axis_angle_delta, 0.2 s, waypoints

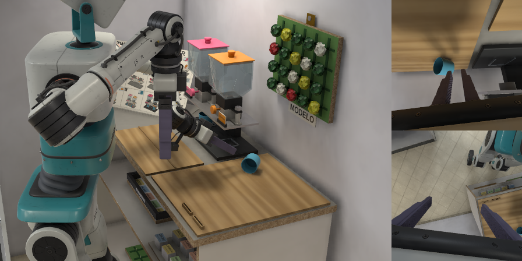R 301 -345 380, 0 0 -100, 0 100 0, 128. L 505 227 84, 74 33 -58, -45 89 -8, 23. Base. Camera 329 -1488 908, 3 91 -40, 100 -3 2

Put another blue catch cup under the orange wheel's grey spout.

right position: 0.0 0.0 0.0
left position: 2.0 -0.4 1.2; rotation: -0.64 0.41 0.65 17.5; gripper: 4.7
